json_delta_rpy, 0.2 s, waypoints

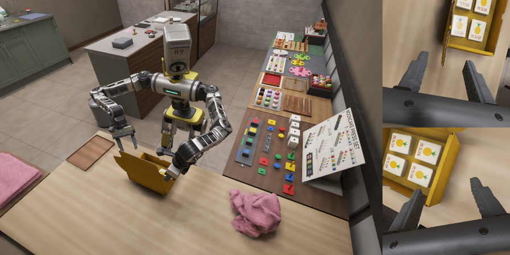R 464 -98 985, 36 41 -84, 50 -84 -20, 66. L 574 217 1086, -1 -42 -91, -100 4 -1, 50. Base. Camera 957 467 1780, -67 -27 -69, -38 93 0

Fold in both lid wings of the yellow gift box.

{"right": {"position": {"x": 39.4, "y": -39.5, "z": 19.8}, "rotation": {"roll": 9.8, "pitch": -16.4, "yaw": 24.1}, "grip": 0.55}, "left": {"position": {"x": 0.2, "y": 0.3, "z": -0.3}}, "base": {"forward": 0.2, "left": 0.1, "turn_left": -0.1}}
